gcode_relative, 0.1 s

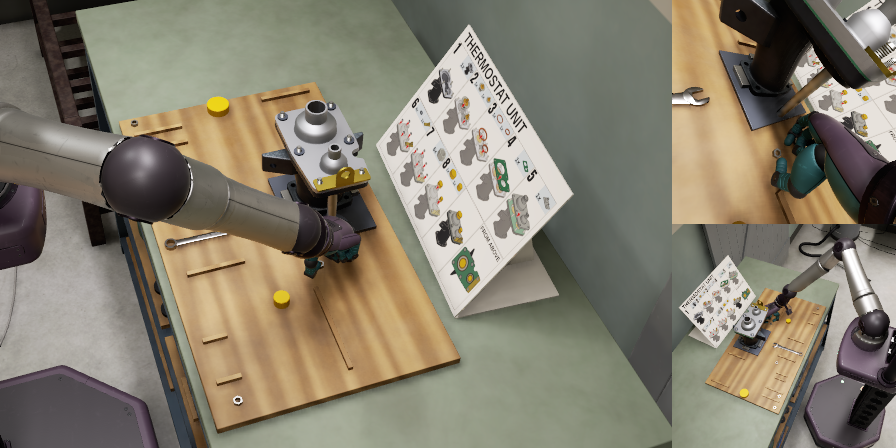R 572 -89 826, 0 0 -100, 80 60 0, 11, tips 18 29 106, 17 65 108, 7 43 74, -10 40 66, -21 39 59. Base. Camera 175 -1045 2104, 26 61 -75, 94 -35 5

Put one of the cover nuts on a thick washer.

G91 G1 X-0.9 Y0.6 Z-4.2 A0.0 B0.0 C0.0 S10.5
